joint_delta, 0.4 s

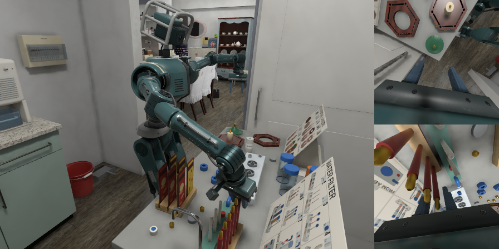R joints 88 55 -114 39 134 -73 -94, 540 -503 949, 14 37 -92, -93 37 1, 30. L joints 131 76 -119 120 -77 95 -38, 359 341 1113, 0 0 -100, -98 -18 0, 60. Torso joints 464. Base. Camera 592 -1092 1436, -35 86 -37, 93 38 1

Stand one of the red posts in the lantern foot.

R500502500504499501501470 B500500500
